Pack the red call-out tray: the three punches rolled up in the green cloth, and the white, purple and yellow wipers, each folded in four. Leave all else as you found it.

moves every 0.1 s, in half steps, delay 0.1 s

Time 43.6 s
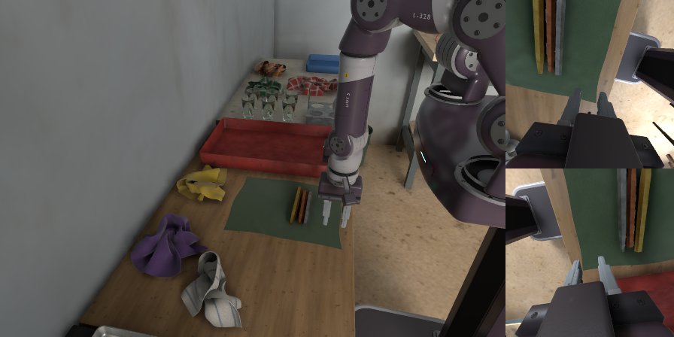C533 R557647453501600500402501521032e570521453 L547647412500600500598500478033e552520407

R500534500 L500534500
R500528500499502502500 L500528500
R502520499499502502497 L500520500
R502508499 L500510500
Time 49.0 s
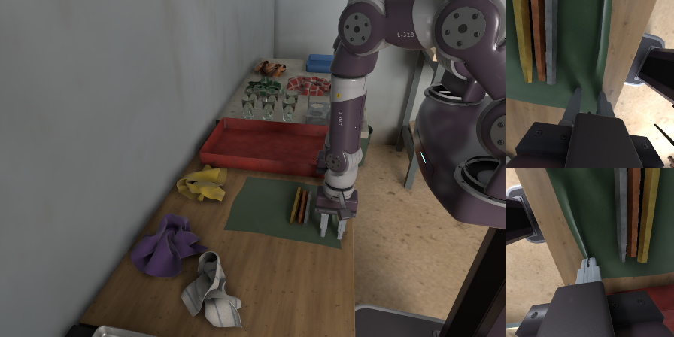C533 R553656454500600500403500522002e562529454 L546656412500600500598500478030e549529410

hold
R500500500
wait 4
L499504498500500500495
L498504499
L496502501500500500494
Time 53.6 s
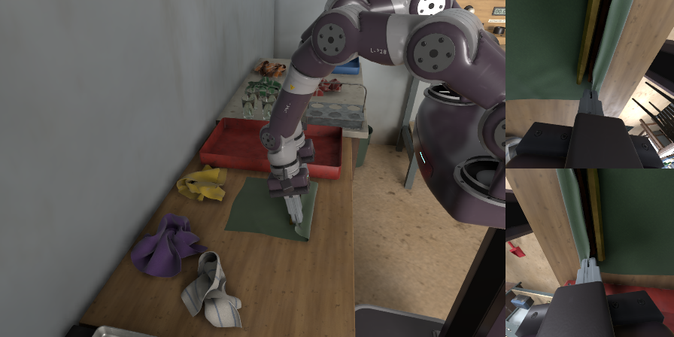C533 R535648459531595498407531521002e550532458 L525649417524595481594472481002e538532408

R486510504500500494500 L486510504496500493500
R492506502499500496500 L492508502
R496504501499500496500 L496504501499500498500
Re474496503 Le486502508
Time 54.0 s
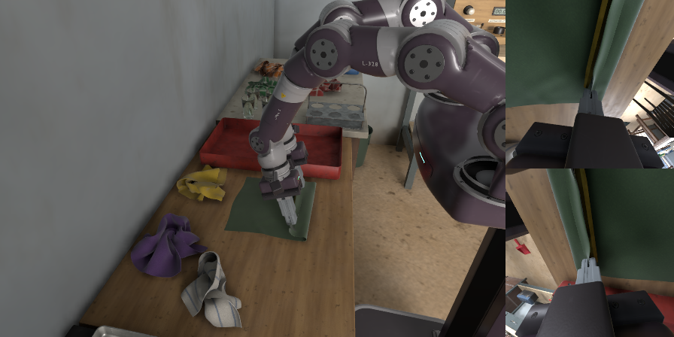C533 R532651460537593497409536521002e547538459 L522651418529593478593467482002e535538409

L499500498
Re480490501 Le486498510
hold
Le488496511
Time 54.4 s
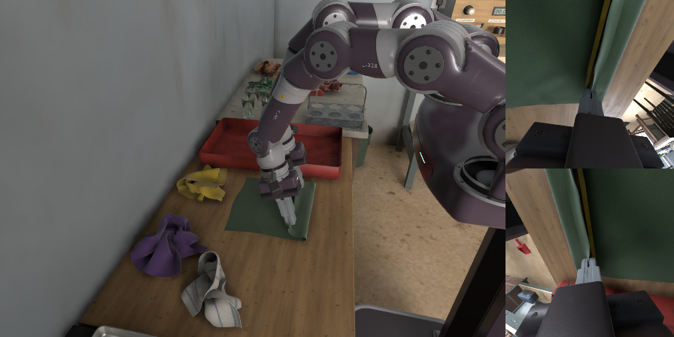C533 R531651460537593497409537521002e543536459 L521652418530593478593467482002e535539408

hold
R499498498500500500515 L502498499500500500515
R496498499500500500513 L498498501500500500513
R490496503500500500507 L490496503500500500506
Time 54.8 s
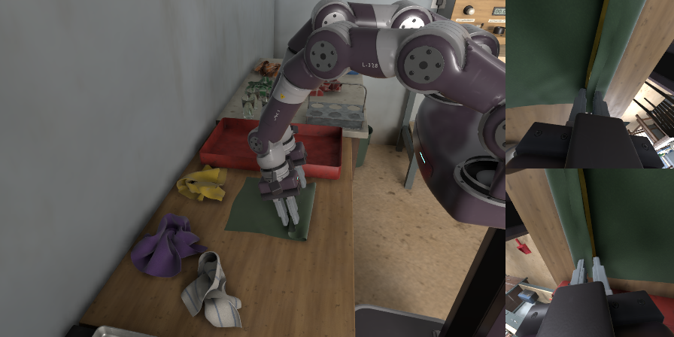C533 R531651460537593497409537521015e542536459 L521651418529593478593467482017e535539408

R483496505 L483496505
R477496506501500502515 L477494506500500500507
R475494507 L476496504
R477494506500500500500 L476494504
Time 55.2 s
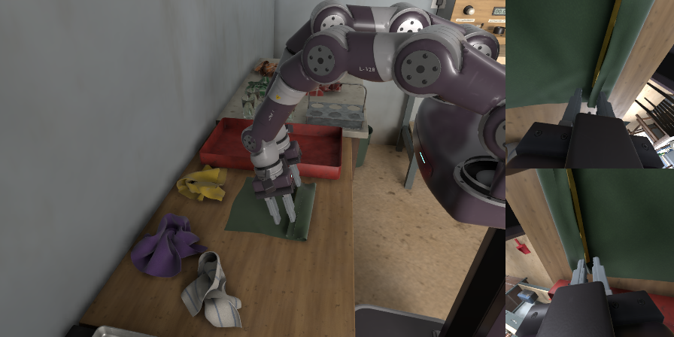C533 R527650461537593497409537521028e542538460 L517651420530593478592466482030e534541408

R486496502 L486496504
L496498501
hold
hold
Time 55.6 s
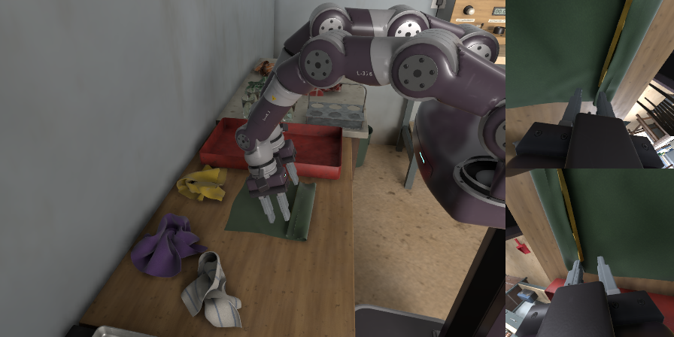C533 R524650462537593497409537521030e542539460 L514651420530593478592466482030e533543408

hold
hold
R494496502501500504500 L494496502503500503500
R485494504500500508500 L485492504504500507500
R473488509502500514500 L471486508509500512500
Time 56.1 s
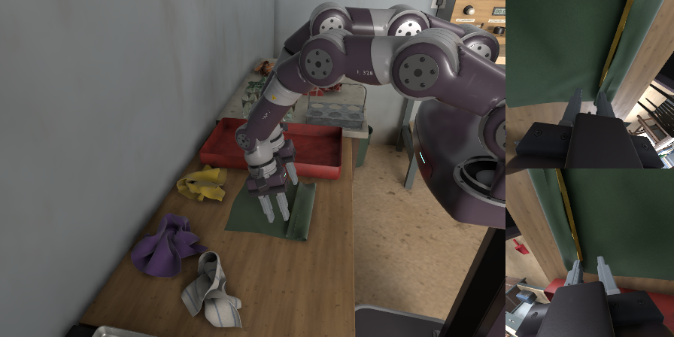C533 R523650462535593498409535521030e542539460 L513650421528594479593468482030e533542408

R462484512502500522500 L459484509512500515500
R450480513501500527500 L447482512516500521500
R442480515501500529500 L440480516516500523500
R438484516503502528500 L438484516516500523500
